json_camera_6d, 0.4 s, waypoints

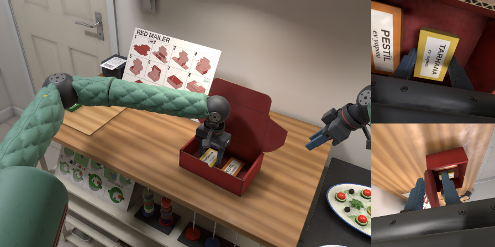R 364 53 937, -45 50 74, -55 49 -67, 30. L 88 121 1154, -4 79 61, -83 -37 42, 55. Base. Camera 817, 4 -79 -61
{"right": {"position": [0.364, 0.053, 0.937], "rotation": [0.700, 0.712, -0.057, -0.553, 0.490, -0.675], "gripper": 0.030}, "left": {"position": [0.088, 0.121, 1.154], "rotation": [-0.555, 0.490, -0.673, -0.831, -0.366, 0.419], "gripper": 0.055}, "base": [0.000, 0.000, 0.000]}

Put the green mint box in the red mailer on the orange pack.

{"right": {"position": [0.364, 0.053, 0.937], "rotation": [0.700, 0.712, -0.056, -0.552, 0.489, -0.675], "gripper": 0.030}, "left": {"position": [0.089, 0.103, 1.140], "rotation": [-0.554, 0.489, -0.673, -0.831, -0.366, 0.418], "gripper": 0.067}, "base": [0.000, 0.000, 0.000]}
